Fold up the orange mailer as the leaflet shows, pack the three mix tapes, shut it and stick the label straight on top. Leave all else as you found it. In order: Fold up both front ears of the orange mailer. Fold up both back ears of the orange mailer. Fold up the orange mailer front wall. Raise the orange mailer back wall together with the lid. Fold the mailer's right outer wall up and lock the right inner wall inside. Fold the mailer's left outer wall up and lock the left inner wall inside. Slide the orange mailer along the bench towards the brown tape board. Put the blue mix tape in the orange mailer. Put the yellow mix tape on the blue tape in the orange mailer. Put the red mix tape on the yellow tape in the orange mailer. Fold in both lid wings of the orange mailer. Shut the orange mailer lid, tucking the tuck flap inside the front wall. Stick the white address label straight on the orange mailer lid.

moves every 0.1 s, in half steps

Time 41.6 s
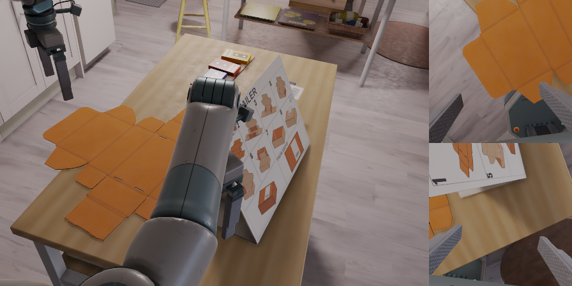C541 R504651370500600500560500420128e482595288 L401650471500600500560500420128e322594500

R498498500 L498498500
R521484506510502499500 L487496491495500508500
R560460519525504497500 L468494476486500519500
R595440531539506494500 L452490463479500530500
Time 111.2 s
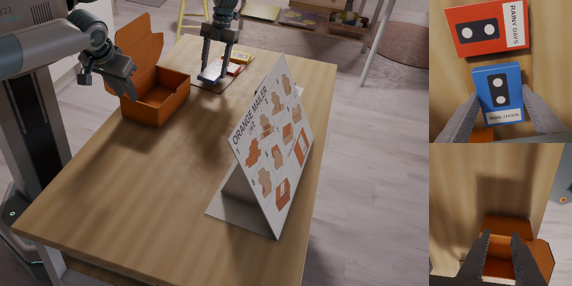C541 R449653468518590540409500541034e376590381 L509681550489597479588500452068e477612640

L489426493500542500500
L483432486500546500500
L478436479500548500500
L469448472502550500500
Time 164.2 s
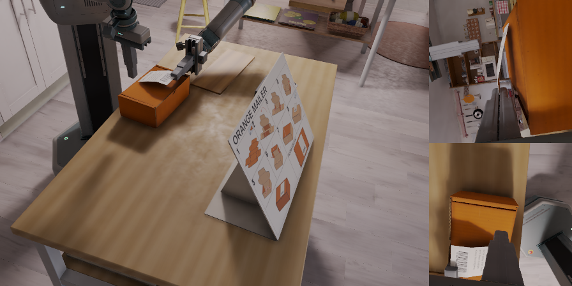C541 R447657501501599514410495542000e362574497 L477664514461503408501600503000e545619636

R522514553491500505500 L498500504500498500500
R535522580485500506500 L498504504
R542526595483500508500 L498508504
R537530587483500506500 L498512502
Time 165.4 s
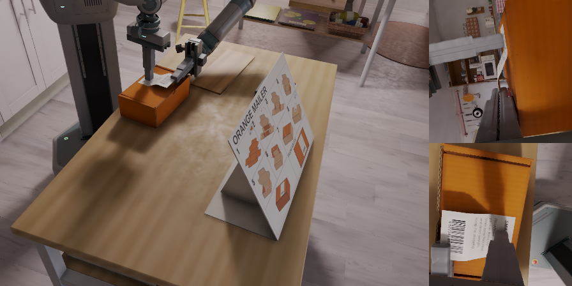C541 R456671520495600502410495543000e379574507 L477666514462503407501600503012e545620634

L496496504
L510496501
L532492500
L560482507
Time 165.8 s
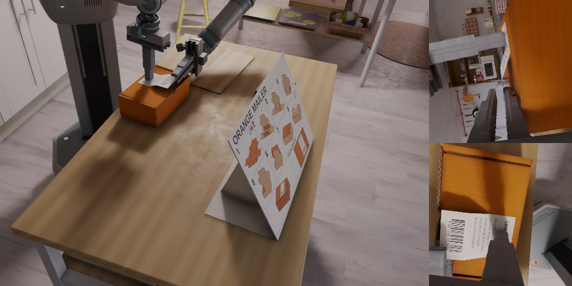C541 R456671520496600502410495543000e380574507 L478666514462504408502600503013e545619636

L580466521
R498500502 L586452538
R500488500 L578442555500498500537
R519482492 L566440562
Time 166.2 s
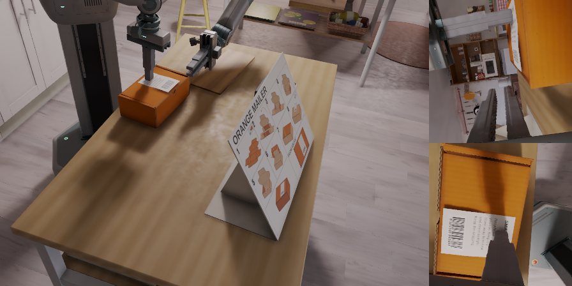C541 R456671520495600502410495543000e380574507 L491660518462504408502600503015e543616651

R547484477 L551442564
R555498474 L538448558e468490591
R543516479 L529458551e474488574
R521522488 L518470536e480492550
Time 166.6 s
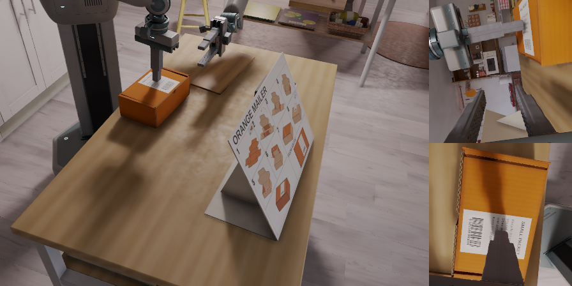C541 R462670517495600503410494543000e385578509 L498652527463504407502600503050e537614667

R507516495 L510482521e489494527
R502500498 L501490510
R502486496
R523482488
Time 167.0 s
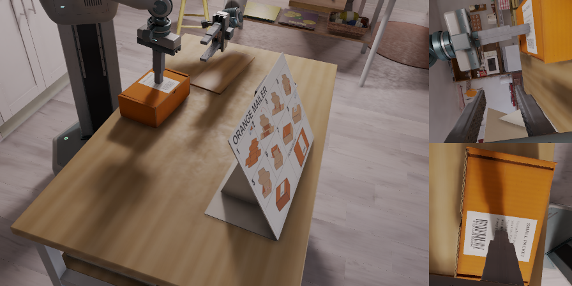C541 R464671516495600502410494543000e386579509 L499649531463504407502600503050e536614671

R551484475
R557498474
R544516481
R521522488
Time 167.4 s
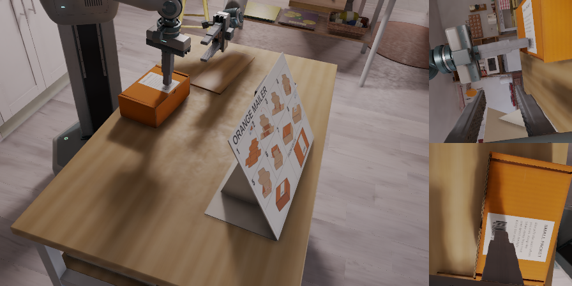C541 R472671513495600503410494543000e392583512 L500649531463504407502600503050e536614671

R507516495
R500496498
R498478498
R495448489502500496500
